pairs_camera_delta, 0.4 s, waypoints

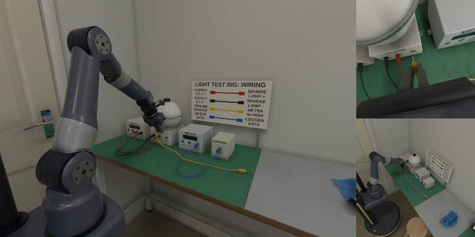R -103 67 943, 26 72 64, 88 9 -46, 12. Base. Camera 412, -2 -97 -24

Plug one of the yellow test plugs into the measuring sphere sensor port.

position x=+5 y=-1 z=+11 rotation rx=+0.2 ry=+3.2 rz=+1.5 grip=-12 | base forward=+0 left=+0 turn_left=+0.0
